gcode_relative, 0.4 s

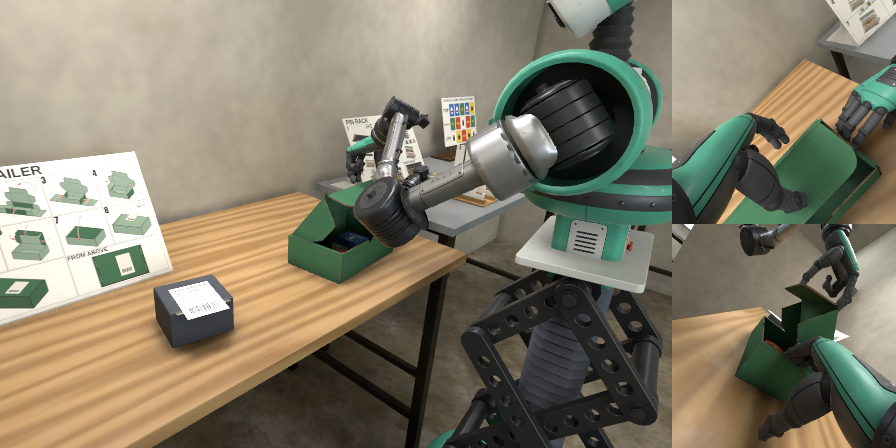R 496 -198 839, 5 57 -82, 6 82 57, 96, tips 15 -8 124, 21 103 125, 4 103 125, -13 102 122, -27 99 105. L 501 -59 992, 4 -1 -100, -96 27 -5, 67, tips 15 0 124, 23 -82 126, 6 -82 126, -9 -40 66, -21 -39 59. Base. Camera -82 905 1308, 53 -77 -36, -81 -59 6

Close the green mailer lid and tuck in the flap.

T1 G91 G1 X0.0 Y0.0 Z0.0 A0.0 B0.0 C0.0 S81.2
T1 M100 (index) -0.3 -1.7 0.3
T2 G91 G1 X-0.5 Y0.5 Z-0.2 A0.0 B-0.4 C0.1 S43.7
T2 M100 (thumb) -0.4 -8.7 -1.3
